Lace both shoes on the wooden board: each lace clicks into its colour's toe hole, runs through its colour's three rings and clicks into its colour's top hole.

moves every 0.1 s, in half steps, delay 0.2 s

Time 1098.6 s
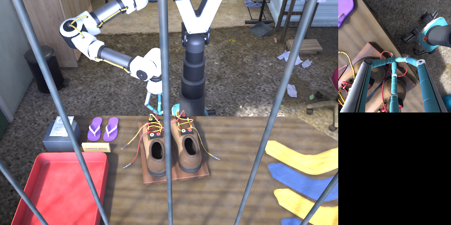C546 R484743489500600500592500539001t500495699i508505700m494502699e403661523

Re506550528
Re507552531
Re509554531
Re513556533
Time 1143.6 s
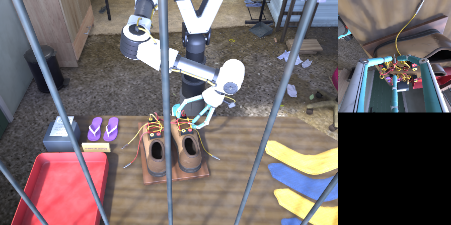C546 R520728458453588500442469425048t500485700i514507699m448530699e470638475

hold
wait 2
Rt500507500i491496500
Ri490496501
Ri489496500
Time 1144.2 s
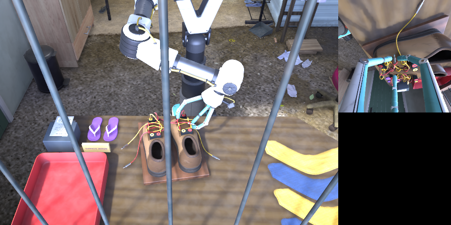C546 R520728458454589499442469425046t500486700i512506700m448530699e470638475

Rt500503500i495497499
Rt500504499i495497497
R501498503t500505498i496496496
Rt500506497i498496496
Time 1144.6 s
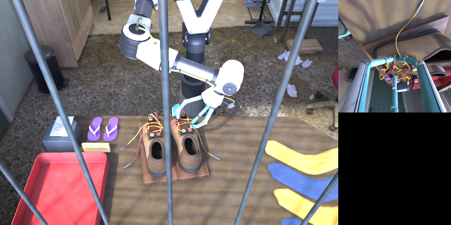C546 R520728458454589499442469425040t500490700i507505701m448530699e470638475

Rt500506497i497495496
hold
hold
hold
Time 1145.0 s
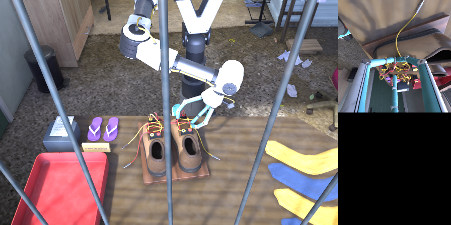C546 R519728458454589500442469425039t500492699i508506698m448530699e470638475

hold
hold
hold
hold
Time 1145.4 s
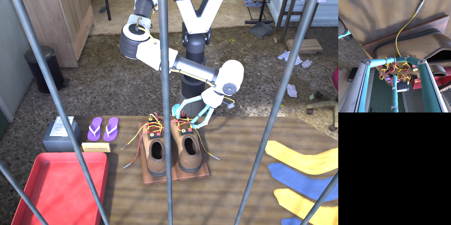C546 R520728458454589500442469425039t500492699i508506698m448530699e470638475

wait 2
R506498502
R511498500
R515498499
R518498498
R520498499
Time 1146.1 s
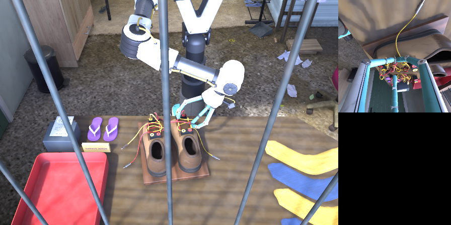C546 R521728458454589500441469425039t500492699i508506698m448530699e471638475

R522498498
R520498497
R518498498
R513498501
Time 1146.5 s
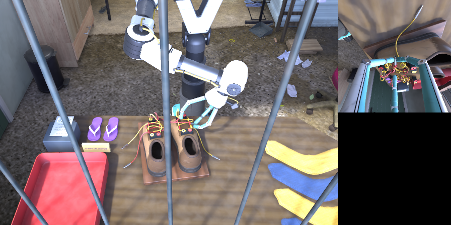C546 R524729457454589500441469425039t500492698i508506698m448530699e474639474

hold
hold
hold
hold
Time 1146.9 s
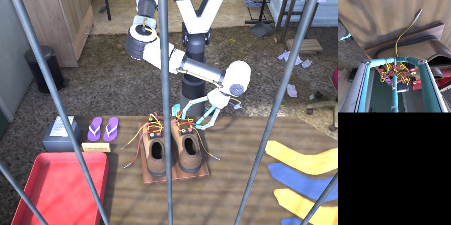C546 R525729457454589500442469425039t500492698i508506698m448530699e475639474

hold
R508498501
R517500500501500498500
R523494502502494490500
R523486507506488479500
R522476511508480469500
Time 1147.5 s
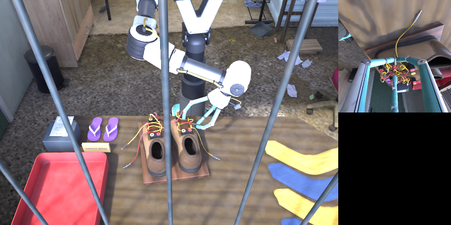C546 R527729457454589500441470425039t500492698i508506698m448530699e476639474

R518470514509474461500
R518466514508470456500
R519466516507470455500
R524464516505474459500
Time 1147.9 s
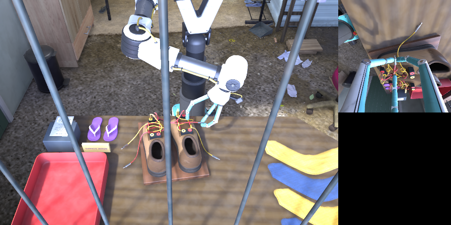C546 R531726458471596500447483417039t500492698i508506698m448530699e465638476

R533462515503478465500
R546456514502484473500
R560450512501490481500
R572444513501496487500
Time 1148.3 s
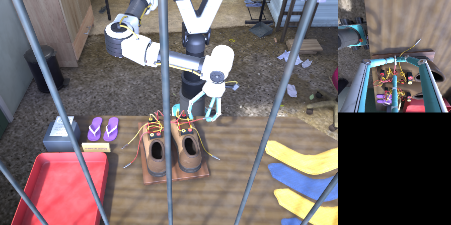C546 R537720460494600500457497410039t500492698i508506698m448530699e455638478

R581440512501500492500
R583440513500502496500
R585438514500504496500
R585438514
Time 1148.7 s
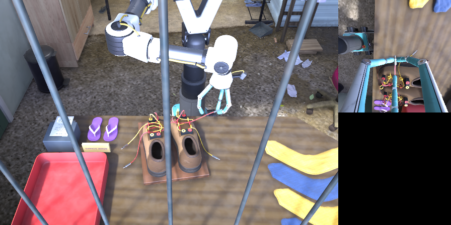C546 R549711462501600500460501408039t500492698i508506698m448530699e462635476

R585438514500504496500
R585438514500504496500
R584438511500504496500
R583440513499504497500
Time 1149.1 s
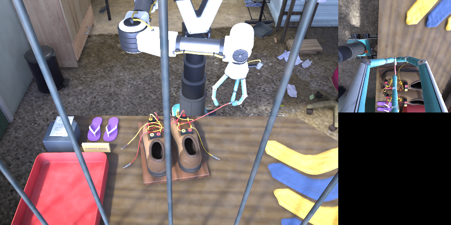C546 R563701464503600500458502409039t500492698i508506698m448530699e474631474

R583438513499504497500
R583438513499504497500
R579442513500504496500
R565452510
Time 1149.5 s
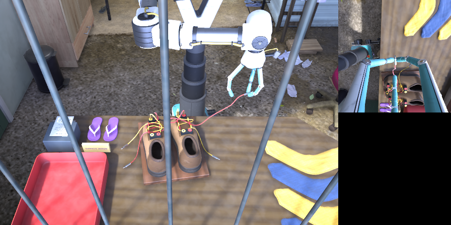C546 R577691466505600500456502410039t500492698i508506698m448530699e487626474

R548466508
R528480506
R514490503500502500500
hold
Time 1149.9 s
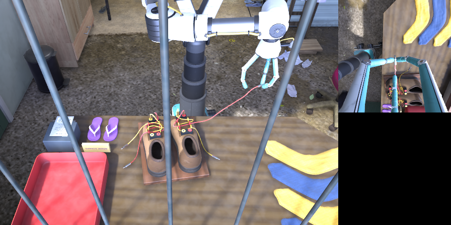C546 R587684468507600500455503411039t500492698i508506698m448530699e495622475

R501498503
hold
hold
hold
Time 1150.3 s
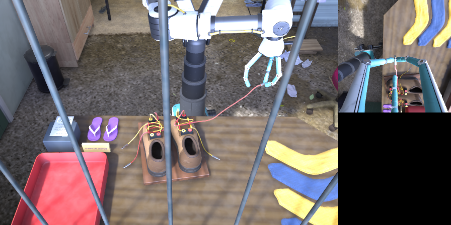C546 R588683468507600500454503411039t500492698i508506698m448530699e495622475

hold
hold
hold
hold
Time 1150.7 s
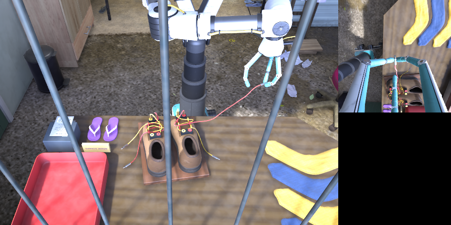C546 R588683468507600500454503411039t500492698i508506698m448530699e495622475

hold
hold
hold
hold
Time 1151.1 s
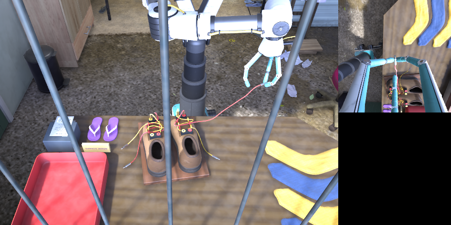C546 R588683468507600500454503411039t500492698i508506698m448530699e495622475

hold
R491494496499498502500
R477490487499496502500
R450482470498492506500
R427474457497490507500
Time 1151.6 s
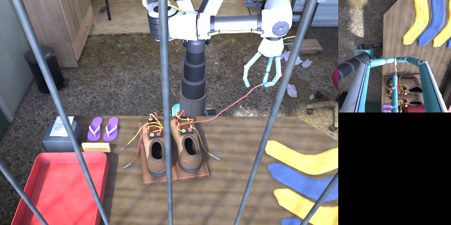C546 R586683467506600500455503411039t500492698i508506698m448530699e494622475

R405468446496488509500
R395464440496486509500
R390464436496484511500
R389466438496484511500
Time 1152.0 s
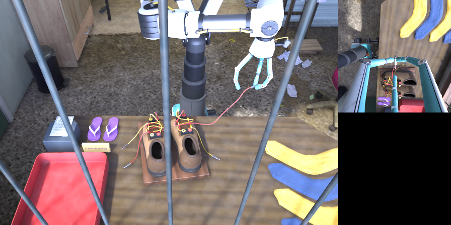C546 R572679458502600498461499408039t500492698i508506698m448530699e484619475

R399480446495484513500e434482509
R412494457495484513500e445484509
R429518473495484513500
R447538488496484511500
